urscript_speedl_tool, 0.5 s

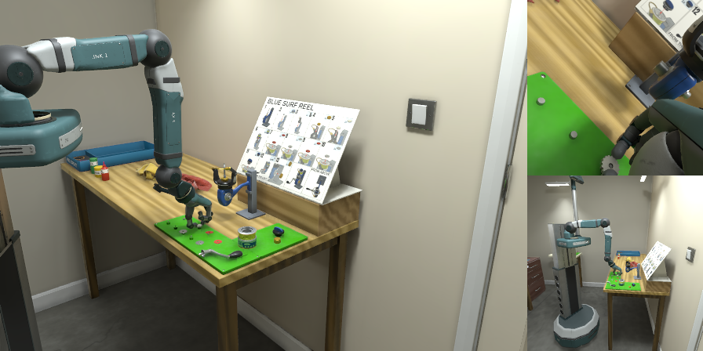R -210 575 1247, 0 100 0, 72 1 70, 8, tips 17 29 106, 18 59 108, 7 44 66. Base. Camera 1391, 0 30 95, 100 0 0

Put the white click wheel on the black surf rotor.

speedl(in_tool([0.013, -0.020, -0.121, 0.00, 0.00, -0.03]), a=5)
rq_move(243)
set_thumb([0.000, 0.000, 0.000])
set_index([0.000, 0.000, 0.000])
set_middle([0.000, 0.000, 0.000])
set_base([0.000, 0.000, 0.000])
